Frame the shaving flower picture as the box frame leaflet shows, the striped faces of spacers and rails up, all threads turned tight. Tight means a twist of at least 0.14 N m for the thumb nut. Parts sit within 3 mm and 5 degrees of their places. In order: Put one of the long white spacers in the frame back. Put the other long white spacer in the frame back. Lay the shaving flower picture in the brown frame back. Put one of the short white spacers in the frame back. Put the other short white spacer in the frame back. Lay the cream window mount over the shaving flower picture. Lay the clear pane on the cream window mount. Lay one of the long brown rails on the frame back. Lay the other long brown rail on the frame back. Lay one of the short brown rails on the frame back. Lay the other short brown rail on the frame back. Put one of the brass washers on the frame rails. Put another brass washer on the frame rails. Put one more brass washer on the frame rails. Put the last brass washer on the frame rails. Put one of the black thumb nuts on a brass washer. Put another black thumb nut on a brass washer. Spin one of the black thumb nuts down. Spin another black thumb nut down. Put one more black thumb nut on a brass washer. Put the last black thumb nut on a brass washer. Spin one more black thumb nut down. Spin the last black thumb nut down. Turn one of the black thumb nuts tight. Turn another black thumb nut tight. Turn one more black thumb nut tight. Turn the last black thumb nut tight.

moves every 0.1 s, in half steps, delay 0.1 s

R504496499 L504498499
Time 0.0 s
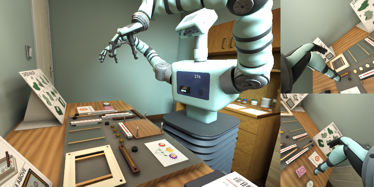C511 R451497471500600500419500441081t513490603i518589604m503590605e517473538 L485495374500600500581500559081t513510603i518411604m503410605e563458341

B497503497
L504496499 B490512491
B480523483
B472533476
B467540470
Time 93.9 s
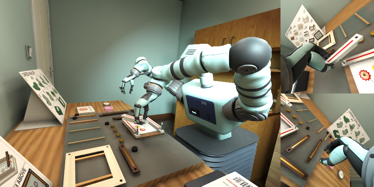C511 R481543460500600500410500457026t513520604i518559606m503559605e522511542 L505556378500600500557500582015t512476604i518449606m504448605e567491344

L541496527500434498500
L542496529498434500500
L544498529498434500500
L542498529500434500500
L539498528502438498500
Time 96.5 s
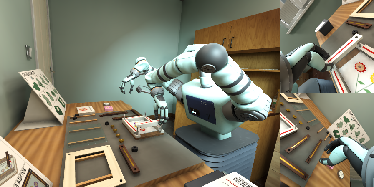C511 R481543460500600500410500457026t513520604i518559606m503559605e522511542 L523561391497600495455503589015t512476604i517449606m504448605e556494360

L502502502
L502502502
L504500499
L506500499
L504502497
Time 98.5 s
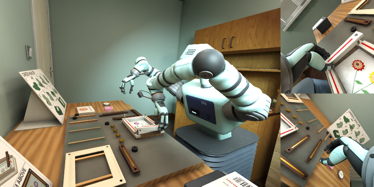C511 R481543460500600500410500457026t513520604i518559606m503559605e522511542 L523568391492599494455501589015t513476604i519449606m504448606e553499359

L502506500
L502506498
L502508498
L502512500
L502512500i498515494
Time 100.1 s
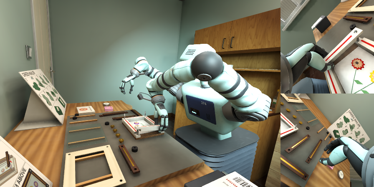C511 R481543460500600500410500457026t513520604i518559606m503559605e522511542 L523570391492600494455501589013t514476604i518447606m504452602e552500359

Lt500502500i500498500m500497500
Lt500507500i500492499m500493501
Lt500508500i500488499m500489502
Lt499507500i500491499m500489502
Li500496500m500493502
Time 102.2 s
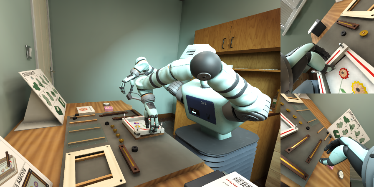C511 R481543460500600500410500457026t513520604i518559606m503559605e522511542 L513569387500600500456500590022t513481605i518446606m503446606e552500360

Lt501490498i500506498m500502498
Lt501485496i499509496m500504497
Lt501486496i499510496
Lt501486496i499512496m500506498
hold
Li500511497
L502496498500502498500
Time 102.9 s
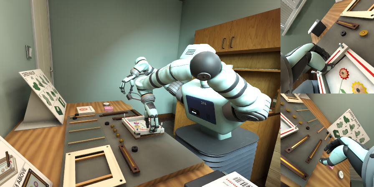C511 R481543460500600500410500457026t513520604i518559606m503559605e522511542 L513569387500600500456500590015t513476604i517448605m503447605e552500360

L504492497501502496500
L505490495503502493500
L503494495
L502498498
L504500499
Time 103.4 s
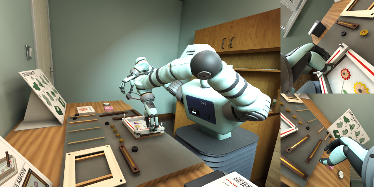C511 R481543460500600500410500457026t513520604i518559606m503559605e522511542 L513568386504600501458500591015t513476604i518449605m503448605e552499360

L506500501
L504498499
L502498498
hold
L504500499
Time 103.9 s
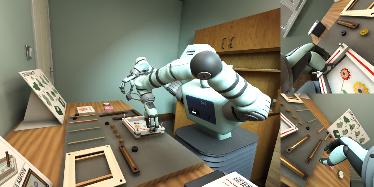C511 R481543460500600500410500457026t513520604i518559606m503559605e522511542 L513568386504600501458500591015t513476604i518449605m503448605e552500360

hold
L502498500
L502498500
L504500501
L504504499
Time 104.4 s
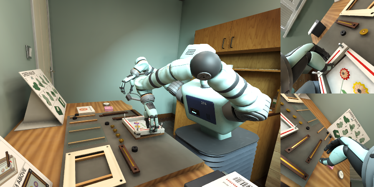C511 R481543460500600500410500457026t513520604i518559606m503559605e522511542 L513569387503600501458501591015t513476604i518449605m503448605e552500360

L502506500
L502508500
hold
L502506498
hold
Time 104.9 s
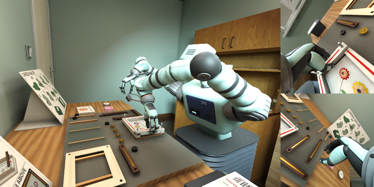C511 R481543460500600500410500457026t513520604i518559606m503559605e522511542 L513570387503600501458500591015t513476604i518449605m503448605e552501360

hold
L502498498
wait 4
L502498500
hold
hold
hold
L504502499t500490497i500507497m500502499
L504504499t500498500i500502500m500501500
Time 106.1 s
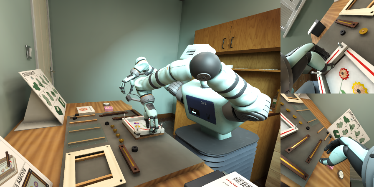C511 R481543460500600500410500457026t513520604i518559606m503559605e522511542 L513570387503600501458501591015t513476604i518449605m503448605e552501360

Lt500501500i500499500m500499500
Lt500501500i500498500m500498500
Lt500502500i500498500m500498500
Lt500502500i500497500m500497500
Lt500505500i500493500m500494500
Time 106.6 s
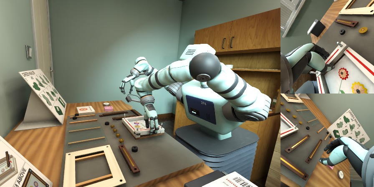C511 R481543460500600500410500457026t513520604i518559606m503559605e522511542 L513571387504600501458501591020t513478604i518446605m503446605e551501360

Lt500504500m500494500
Lt500502500
hold
hold
hold
L513494504498500502500
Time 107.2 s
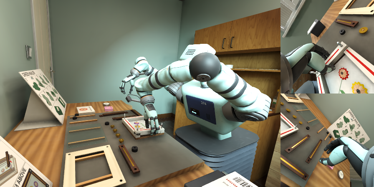C511 R481543460500600500410500457026t513520604i518559606m503559605e522511542 L513571387504600501458501591030t512482604i518440605m503440605e551501360

L524492508499500504500
L526494510499500504500
L522498508499500504500t500498500i500503500m500503500
Lt500495500i500505500m500505500
Li500505500
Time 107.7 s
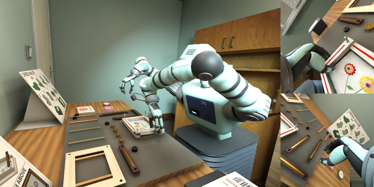C511 R481543460500600500410500457026t513520604i518559606m503559605e522511542 L518570389500600500458500591026t513480604i518442605m503442605e553500359

Lt500496500i500505500m500505500
L504498499t500497500i500505500m500505500
Lt500499500i500505500m500505500
Lt500502500i500506500m500505500
Lt500497499i500503499m500501499
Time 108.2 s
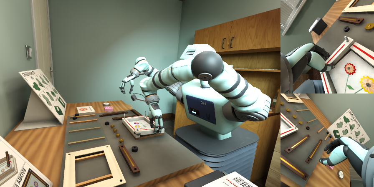C511 R481543460500600500410500457026t513520604i518559606m503559605e522511542 L518570389500600500458500591018t513478604i518448606m503448606e553500359

Lt501489498i499505498m500501499
Lt502482495i499507496m501502498
Li499508497m501504498
Lt501484495i499511496m501506498
Lm500506498
hold
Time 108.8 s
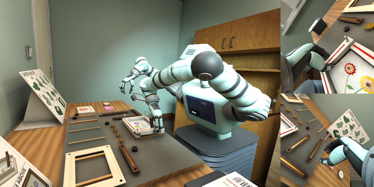C511 R481543460500600500410500457026t513520604i518559606m503559605e522511542 L518570389500600500458500591015t513476604i517448605m504448605e553500359

L504492499
L504484499
L502482500
L502482500
L504482497
L504482497
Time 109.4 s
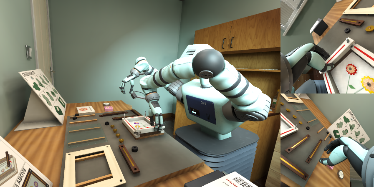C511 R481543460500600500410500457026t513520604i518559606m503559605e522511542 L518567389500600500458500591015t512476604i517448605m503448605e554498359

L502482500
L502482500
L502482500
L502484500
L504484499
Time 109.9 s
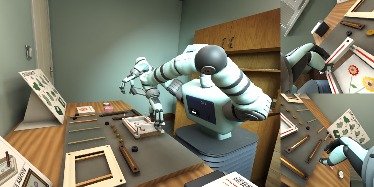C511 R481543460500600500410500457026t513520604i518559606m503559605e522511542 L518563389500600500457500591015t512476604i517448605m503448605e555495360

L504482499
L502482500
L502484500
L504490499
hold
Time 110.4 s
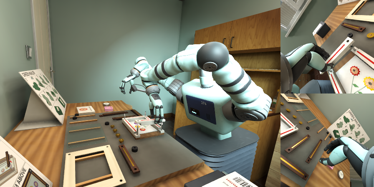C511 R481543460500600500410500457026t513520604i518559606m503559605e522511542 L518559389500600500458500591015t512476604i517448605m503448605e557492360

hold
L502488500
L502480500502500498500
L502484500505500493500
L500494500506500491500
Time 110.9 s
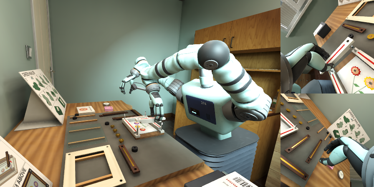C511 R481543460500600500410500457026t513520604i518559606m503559605e522511542 L518557389501600500458500591015t512476604i517448605m503448605e558491361

L500498500505500493500
hold
hold
hold
L504504497
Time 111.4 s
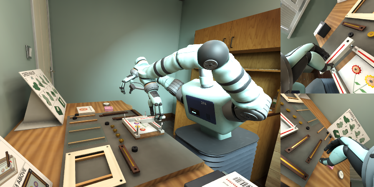C511 R481543460500600500410500457026t513520604i518559606m503559605e522511542 L518556389506600504458499591015t512476604i517448605m503448605e557491362

L504512497
L504516499
L504516499
L504510499
L504504497
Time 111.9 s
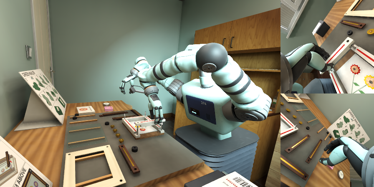C511 R481543460500600500410500457026t513520604i518559606m503559605e522511542 L518560389506600504458499591015t512476604i517448605m503448605e556494361

L502502498i500510497
hold
L502500502
L504502501
L504502499
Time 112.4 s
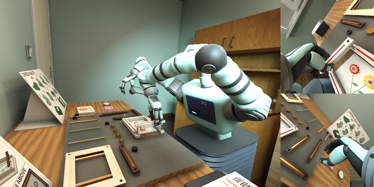C511 R481543460500600500410500457026t513520604i518559606m503559605e522511542 L518562389506600504458499591015t512476604i517448605m503448605e555495360

L504500499
L504502499
L504502497
L504502497
L502502500
